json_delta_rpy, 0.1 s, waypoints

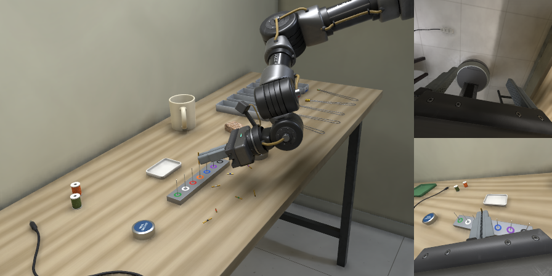R 516 -626 68, 44 -82 -37, -88 -47 0, 2. L 510 -53 223, 0 0 -100, 0 -100 0, 110. Camera 1218 -20 562, -69 -58 -43, -63 78 -5

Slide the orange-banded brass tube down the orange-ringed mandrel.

{"right": {"position": {"x": 0.1, "y": 0.1, "z": -28.0}, "rotation": {"roll": 0.4, "pitch": -0.7, "yaw": -0.1}, "grip": 0.00}, "left": {"position": {"x": 0.0, "y": 0.3, "z": 0.1}}}
